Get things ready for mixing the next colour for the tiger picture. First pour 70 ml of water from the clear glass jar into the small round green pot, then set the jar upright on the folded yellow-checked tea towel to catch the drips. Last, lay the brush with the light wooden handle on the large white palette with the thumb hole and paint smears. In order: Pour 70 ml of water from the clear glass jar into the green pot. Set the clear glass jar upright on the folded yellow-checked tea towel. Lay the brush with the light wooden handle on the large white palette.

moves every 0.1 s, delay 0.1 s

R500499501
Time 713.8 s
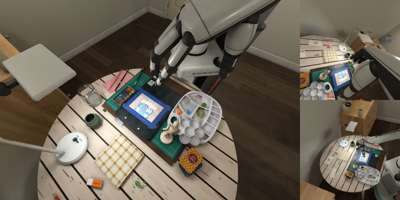C560 R525556300499600499400499490136t521485675i530648677m506649678r482650673l460647646e568491412

R494501503499500499500t500506501i500494501m500494500r500494500l500496502
R485504506497501498500t500511501i500489501m500488500r500488500l500492504
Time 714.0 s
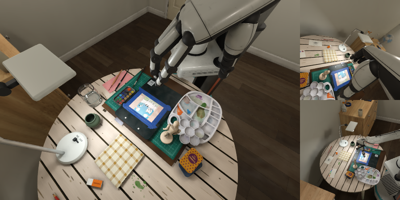C560 R524556300499600499400499490136t521485675i530648677m506649678r482649673l460647646e568491412

R472508512495502496500t500508501i500494500m500489500r500489500
R462511517492502495500t500505500i500496500m500495500r500495500
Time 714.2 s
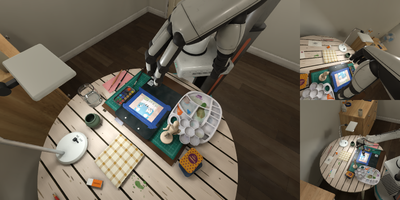C560 R520557301502600497400501491125t521493677i530639678m506640678r482640673l460641649e568491413

R455514521489503495500t500505501i500498500r500498500l500498501
R453515524487505496500t500515502i500492501m500497500
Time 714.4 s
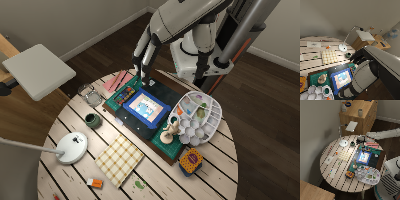C560 R511560305506599490400506492121t522496677i530638678m506637678r482638673l460639650e568491417

R453517525485506497500t500504500i500498500m500499500
R453519527484507498500t500508501i500496501m500497500
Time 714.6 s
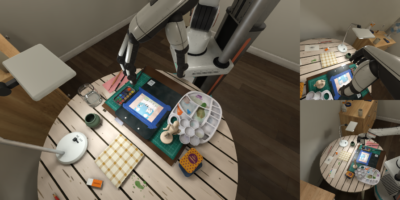C560 R501564309510598480401509495109t521504678i530633679m506636678r482637673l460638650e569491421

R454521527484508500500t500492499i500503500m500501500l501499501
R456522527485508502500m500501500
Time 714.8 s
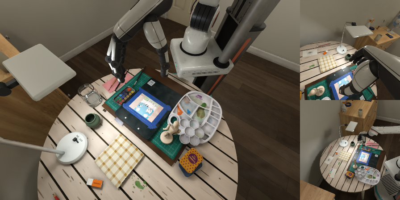C560 R491568314511594468401511498107t521505678i530633679m506635678r482637673l460638650e571491425

R457524527485509503500i500503499l501500500
R458525527486509503500l500501500
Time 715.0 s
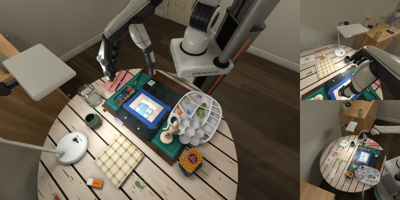C560 R481573318509590457401511502116t521498677i530636679m506636678r482637673l461636651e574491427

R459525526487509504500
R458525526488509506500
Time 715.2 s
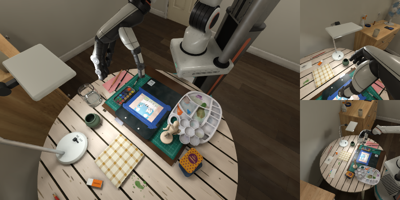C560 R472578323505585448401510507118t521497677i530636678m506636678r482637673l461637651e575491426

R458526526488509507500
R459525526489509507500
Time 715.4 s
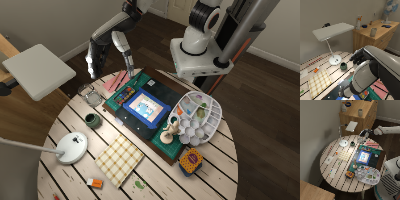C560 R463584327498580440401507512118t521497677i530636678m506636678r482637673l461637651e573491424

R459526527489510507500
R458525528488511507500
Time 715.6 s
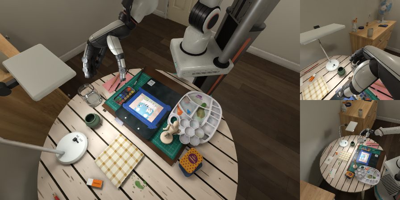C560 R454589331491574434402503518118t521497677i530636678m506636678r482637673l461637651e569491421

R460525529488512508500
R464526526489514508500
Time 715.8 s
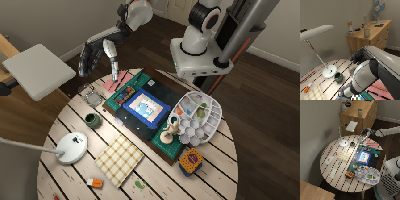C560 R444594336483567428403501524118t521497677i530636678m506636678r482637673l461637651e562491417

R473527520489515507500
R482528516489516506500
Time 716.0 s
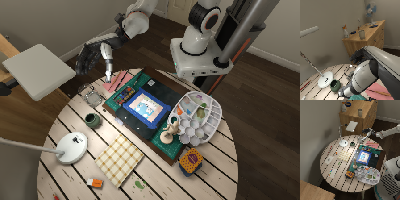C560 R437600341472560425406498534118t521497677i530636678m506636678r482637673l461637651e554492413

R491528513489516505500
R498528511489516505500
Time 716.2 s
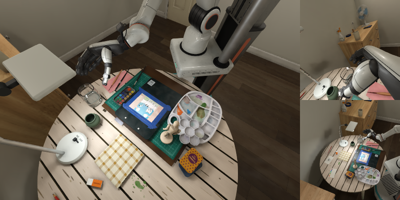C560 R433605344461552424410498544118t521497677i530636678m506636678r482637673l461637651e546494409

R506528510490516504500
R513528511491516504500
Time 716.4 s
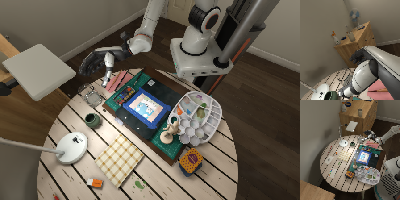C560 R432611346451544425416499554118t521497677i530636678m506636678r482637673l461637651e539497405

R517523511493513504500
R516518510496510504500
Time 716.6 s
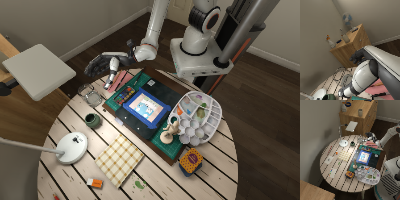C560 R435617349442539429423500563118t521497677i530636678m506636678r482637673l461637651e534500399

R511510506498506503500
hold
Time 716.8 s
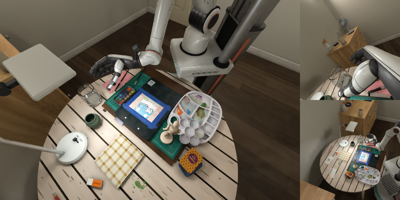C560 R437620351436535432427500568118t521497677i530636678m506636678r482637673l461637651e531503394

hold
hold
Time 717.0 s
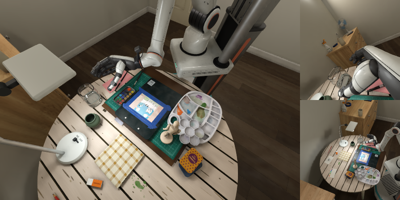C560 R438620351435534432428499569118t521497677i530636678m506636678r482637673l461637651e530505392

hold
hold
R501499501
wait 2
R499499500t500499500i500499500m500499500l500503499
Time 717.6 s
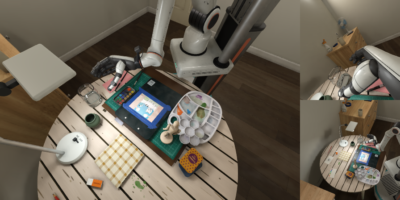C560 R438620351435535432427500569118t521497677i530636678m506636678r482637673l461637651e530505392

R494503495t500503500i500495500m500495500r500495500l500499501
R487508488i500495500l500493503
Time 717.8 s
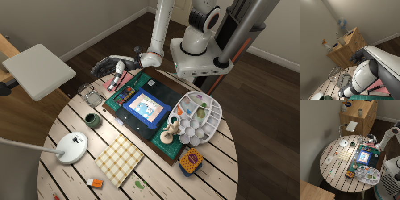C560 R437620350435534432427500569118t521497677i530636678m506636678r482636673l461639650e530505392

R479512479i500495500m500495500r500495500l500496502
R474513474t500503499i500497500m500497500r500497500l500498501
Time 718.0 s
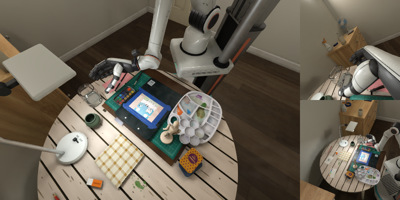C560 R434623347435534432427500569111t522500677i530632678m506632678r482632673l461634652e528507390

R476511475l500498501
R480507479t500499500
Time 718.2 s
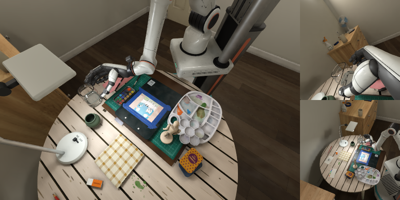C560 R427626340435534432427500569107t522502677i530630678m506630678r482630673l461634652e524511386

R485504485t500502500
R490502490
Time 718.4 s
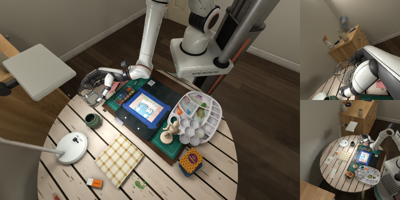C560 R423627336435534432427500569107t522501677i530629678m506629678r482630673l461632653e521514383

R495501495
hold
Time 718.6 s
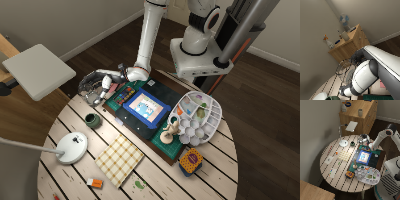C560 R421628334435534432427500569104t522504676i530629678m506629678r482630673l461632653e520516382

hold
hold
R501499501499500500500
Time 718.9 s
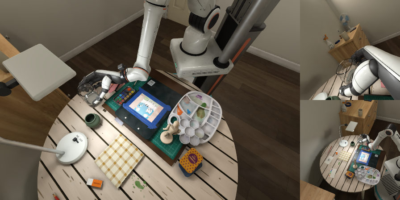C560 R421628334435535432427500569104t522504676i530629678m506629678r482630673l461632653e520516381

Rt500507500i500494500m500494500r500494500l500495502
Rt500512500i500488500m500489500r500489500l500490502
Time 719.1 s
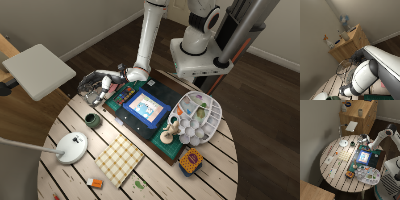C560 R421628334435534432427500569103t522505676i530629678m506629678r482630673l461631653e520516381

Rt500513500i500487500m500488500r500488500l500489501
Rt500511500i500488500m500488500r500488500l500489500
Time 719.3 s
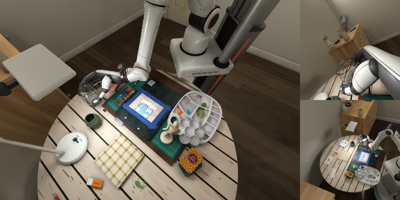C560 R421628334435534432427500569086t522513676i530620678m506621678r482621673l461623656e520516381

Rt499510500i500488500m500488500r500488500l500490500
Rt500499500i500499500m500500499r500495500l500496500
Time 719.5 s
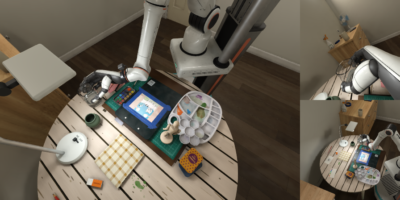C560 R421628334435534432427500569076t522518677i530614678m506615678r482615673l461616655e520516381

Rt500514499i500496500m500499499r500499500
Rt501530496i500490499m500497499r500498500
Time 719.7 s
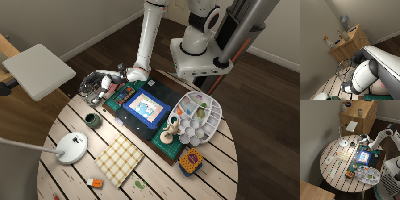C560 R421628334435534432427500569077t522516677i530613678m506614678r482612673l461613655e520516381

Rt502540493i499483498m500491499r500496499
Rt502537493i499482497m500490498
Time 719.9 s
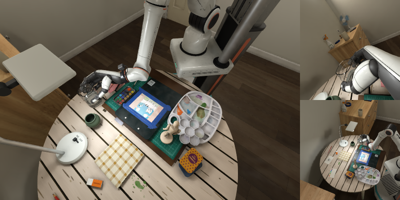C560 R421628334435534432427500569074t522519677i530614678m506615678r482614673l461614655e520516381

Rt501539492i499478497m500487498l500497500
hold
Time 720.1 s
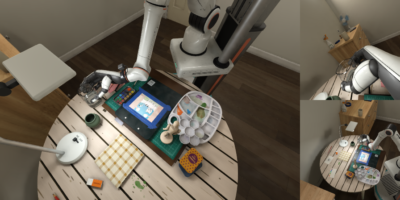C560 R421628334435534432427500569073t523520677i529614678m505614678r482614673l461613655e520516381

hold
Ri500479497
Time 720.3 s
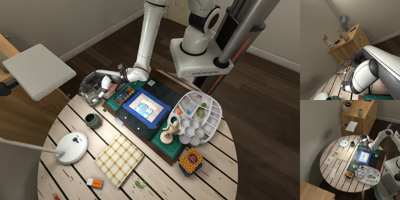C560 R421628334435534432427500569073t523520677i529613678m505614678r482613673l461611655e520516381

hold
R501495500
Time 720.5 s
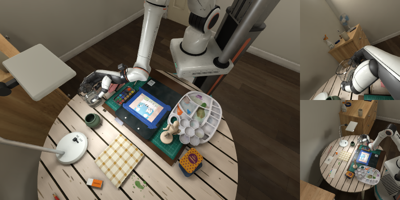C560 R421628334435534432427500569073t523520677i530613678m505614678r482613673l461611655e520516381

R501488500
R501479498
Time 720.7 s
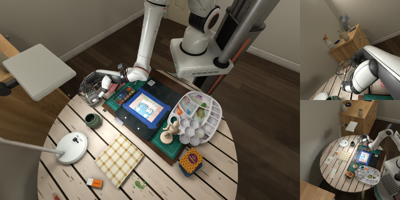C560 R421627334435534432428500569073t522520677i530613678m505614678r482614673l461611655e520516382

R502471497501499500500
R504469494504497501500
